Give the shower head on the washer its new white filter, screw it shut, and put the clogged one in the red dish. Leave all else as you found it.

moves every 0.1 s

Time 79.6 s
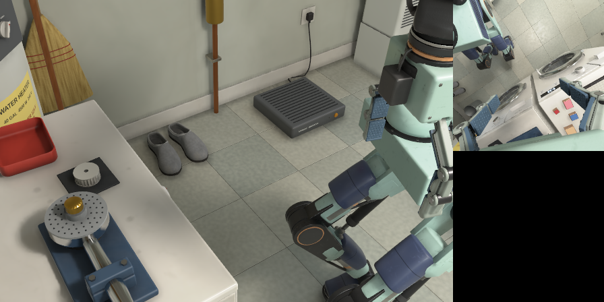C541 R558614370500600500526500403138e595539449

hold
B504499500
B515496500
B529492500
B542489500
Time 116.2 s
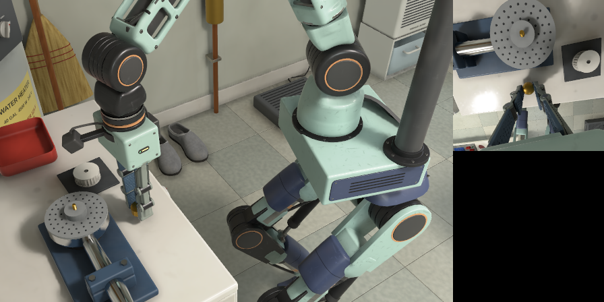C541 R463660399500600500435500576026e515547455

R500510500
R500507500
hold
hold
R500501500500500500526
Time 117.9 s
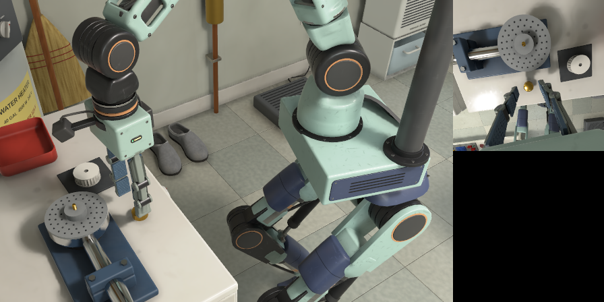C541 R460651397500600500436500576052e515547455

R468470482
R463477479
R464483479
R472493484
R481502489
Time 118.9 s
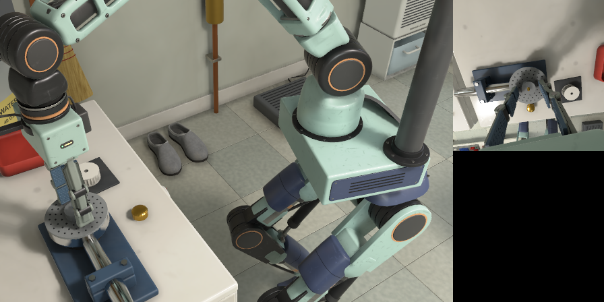C541 R441646386500600500435500576052e499558448

hold
R500500500
R500500500500500500460
R500500500500500500460
R500500500500500500460
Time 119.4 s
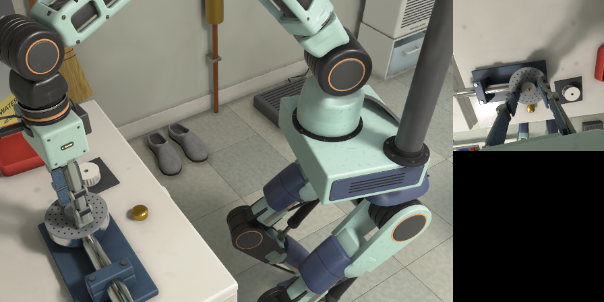C541 R441646386500600500435500576042e499558448

R500500500500500500460
R500500500500500500467
hold
hold
hold
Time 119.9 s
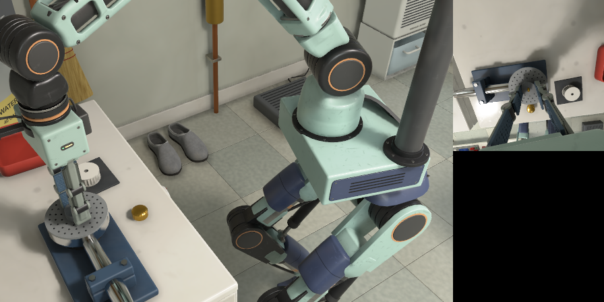C541 R441646386500600500435500576032e499558448

hold
hold
R500491500
R500481500
R500473500
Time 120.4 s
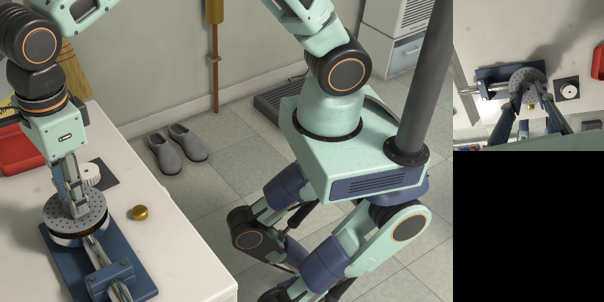C541 R441641386500600500435500576032e500557448

R498470501500501500500
R491471505500502500500e497502504
R481478510500502500500e488508506
R470496517500503500500e479515508
R463513521500504500500e473521510
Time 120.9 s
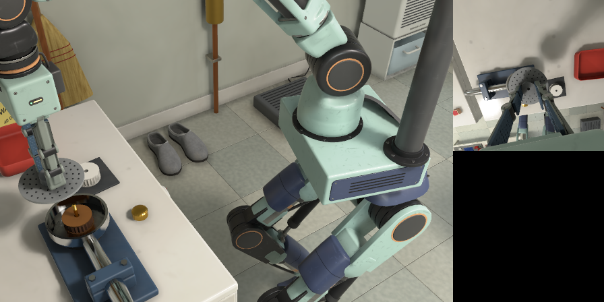C541 R431632391500600500439500579032e496560450

R461526522500505500500e472525510
R463532521500505500500e474526509
R467537518500504500500e478525507
R472538516500504501500e481522506
R479536512500503501500
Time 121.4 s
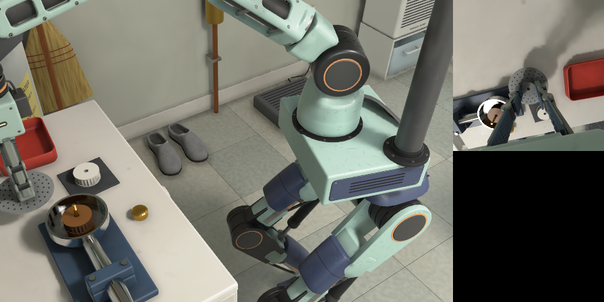C541 R413650401501600500446500584032e483574454

R487530508500502501500
R494523503500502501500
R498516501
R500509500
R500506500
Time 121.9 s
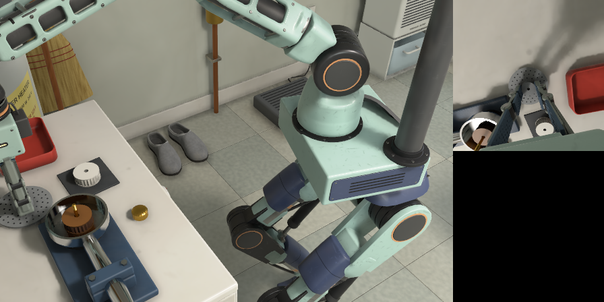C541 R410660402500600500447500585032e479578455

hold
hold
R500503500500500500524
hold
hold
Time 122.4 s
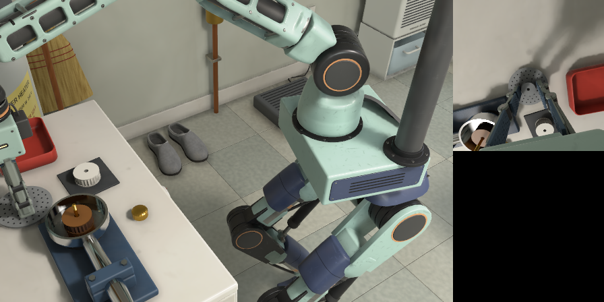C541 R410660402500600500447500585048e479578455

hold
hold
hold
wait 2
R501491499
R503481498500499500500
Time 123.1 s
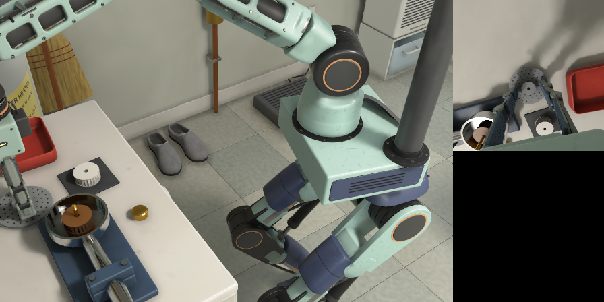C541 R411658402500600500447500585056e480578455

R511470494500497500500
R522465487500496500500
R533467481500495500500
R538473478500495500500
R542479476500495499500
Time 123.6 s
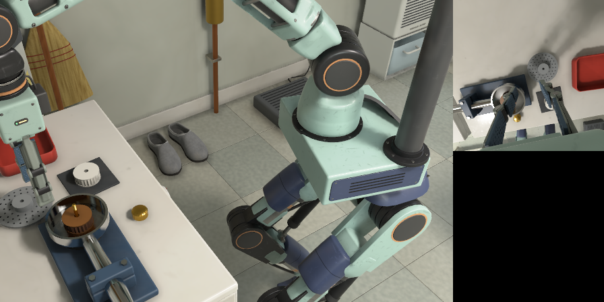C541 R426642394499600500440500580056e488567455

R543484476500495499500
R537493479500495499500
R527501485500496499500
R515512492
R505520497
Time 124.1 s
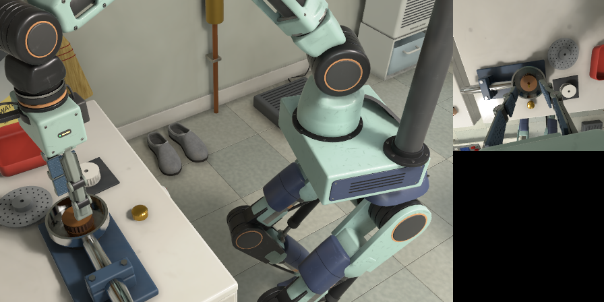C541 R441642385500600500435500576056e495560453

R500524500
R499522500500500500500
R500517501
R500511500
hold
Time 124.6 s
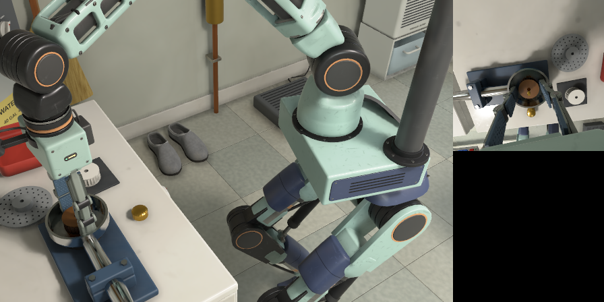C541 R441652386500600500435500576056e493562453

hold
hold
R500500500500500500460
R500500500500500500460
R500500500500500500460
R500500500500500500460
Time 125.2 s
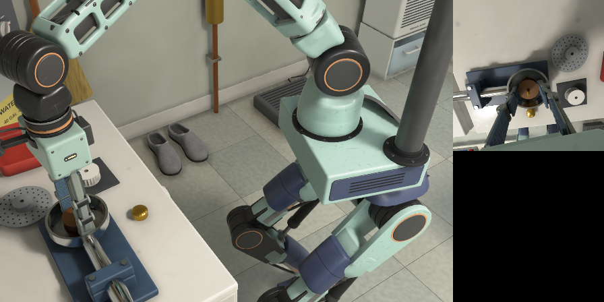C541 R441652386500600500435500576047e493562453

R501500499500500500490
R501500499500500500490
R501500499500500500490
hold
hold
hold
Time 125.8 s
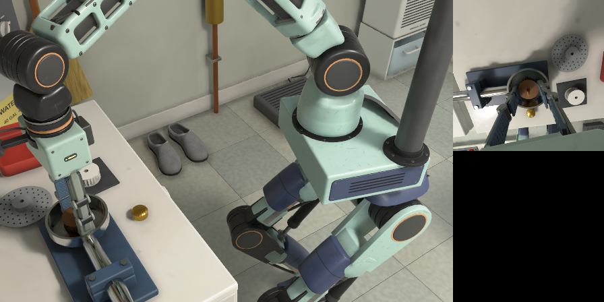C541 R441652386500600500435500576046e493562453

R501492499
R501482499
R500471499
R500465500
R500458500499501500500
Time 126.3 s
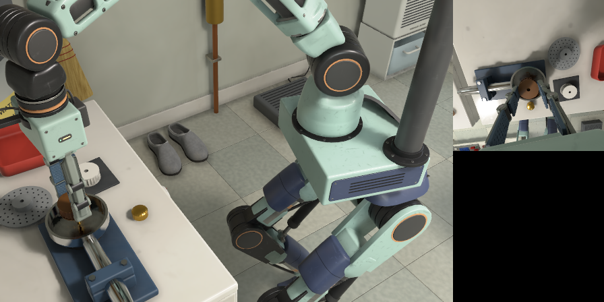C541 R441641386500600500435500576046e495560453

R498456503499503500500
R491459513500505500500
R483473523501507499500
R475484533501507499500
R471495539500507500500
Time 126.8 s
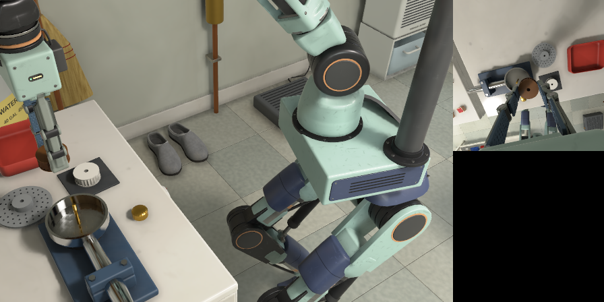C541 R433624396500600500444500583046e497558455

R469504542500507500500
R470510542501507500500
R470514541501507500500
R471516541500507501500
R471518540500507501500e486514519
